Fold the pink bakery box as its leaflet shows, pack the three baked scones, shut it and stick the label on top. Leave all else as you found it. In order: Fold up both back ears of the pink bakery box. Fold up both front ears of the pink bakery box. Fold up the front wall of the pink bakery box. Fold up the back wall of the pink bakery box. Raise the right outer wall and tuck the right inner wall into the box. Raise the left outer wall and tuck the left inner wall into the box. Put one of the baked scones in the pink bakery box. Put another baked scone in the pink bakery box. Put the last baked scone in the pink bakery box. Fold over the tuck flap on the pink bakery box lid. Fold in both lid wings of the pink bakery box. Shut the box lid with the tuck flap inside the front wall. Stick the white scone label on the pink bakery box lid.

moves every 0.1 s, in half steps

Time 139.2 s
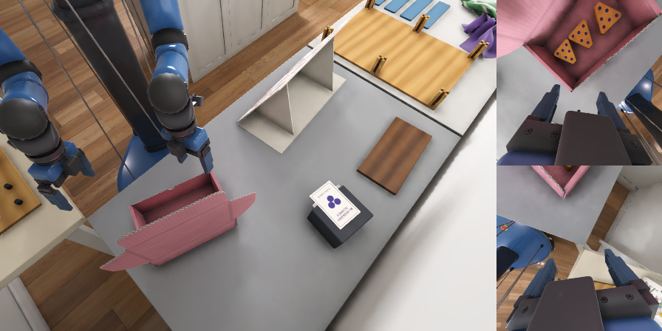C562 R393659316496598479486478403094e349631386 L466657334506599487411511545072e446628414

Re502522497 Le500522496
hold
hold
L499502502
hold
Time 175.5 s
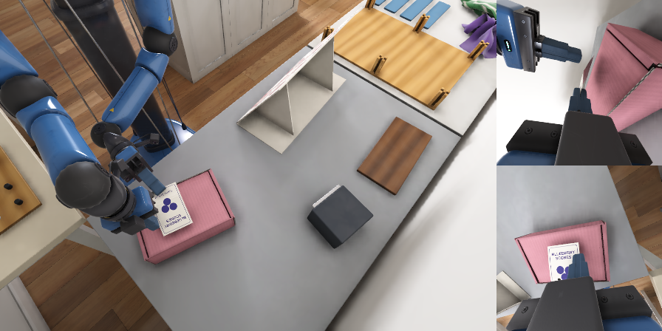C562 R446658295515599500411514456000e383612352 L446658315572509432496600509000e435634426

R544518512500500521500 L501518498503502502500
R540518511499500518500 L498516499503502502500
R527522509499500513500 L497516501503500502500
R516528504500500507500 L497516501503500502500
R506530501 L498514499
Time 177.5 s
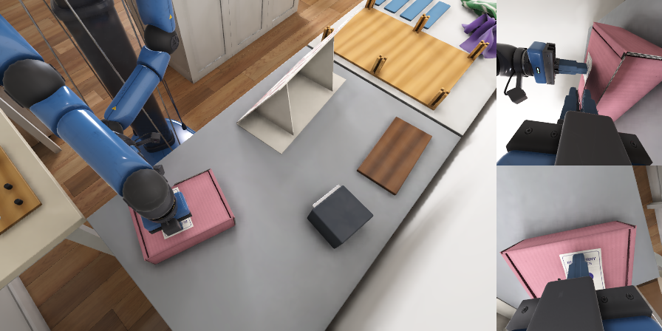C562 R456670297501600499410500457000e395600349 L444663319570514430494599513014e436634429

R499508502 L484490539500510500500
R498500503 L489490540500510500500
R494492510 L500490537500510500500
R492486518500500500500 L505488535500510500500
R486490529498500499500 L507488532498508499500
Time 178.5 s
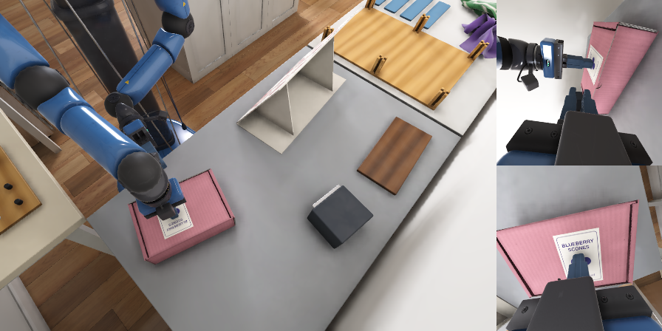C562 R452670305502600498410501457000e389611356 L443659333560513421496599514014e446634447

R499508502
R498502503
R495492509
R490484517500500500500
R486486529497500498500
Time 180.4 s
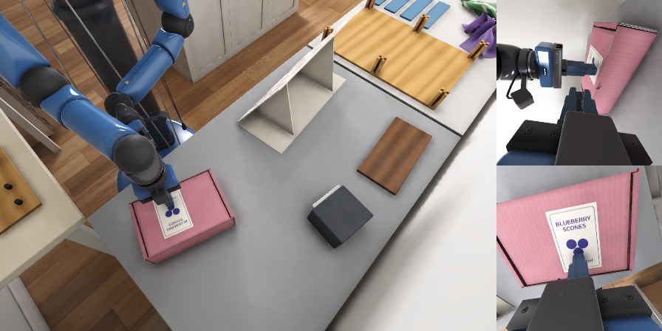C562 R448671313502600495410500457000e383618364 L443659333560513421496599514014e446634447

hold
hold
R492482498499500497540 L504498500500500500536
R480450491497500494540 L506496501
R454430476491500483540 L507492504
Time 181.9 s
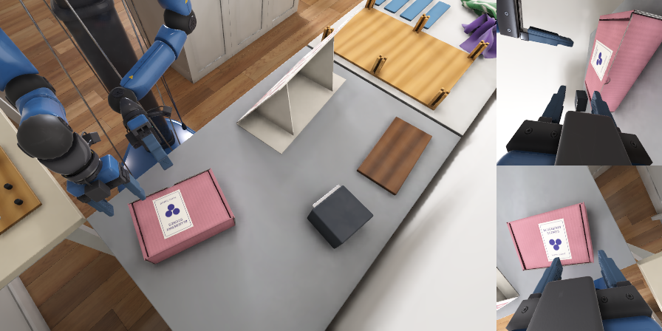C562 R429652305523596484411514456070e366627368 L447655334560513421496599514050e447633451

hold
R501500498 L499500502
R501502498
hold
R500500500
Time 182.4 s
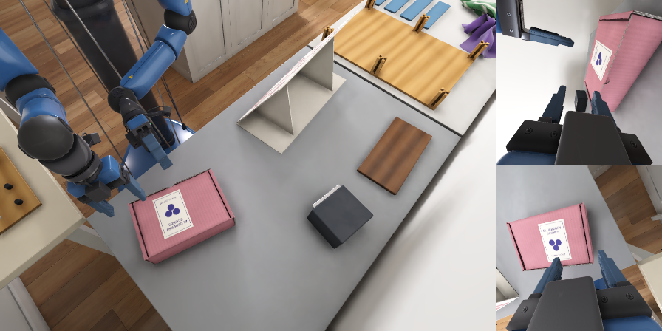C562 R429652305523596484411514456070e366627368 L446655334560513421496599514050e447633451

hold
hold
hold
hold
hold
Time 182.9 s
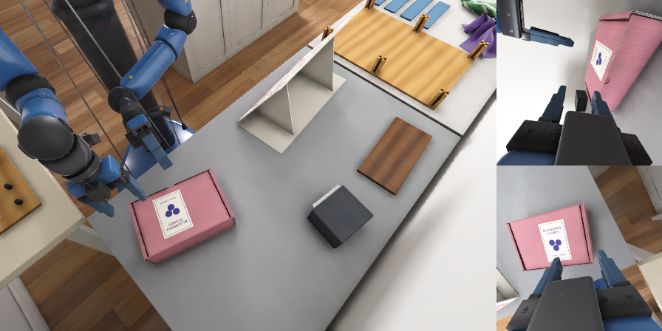C562 R429652305523596484411514456070e366627368 L446655334560513421496599514050e447633451

done
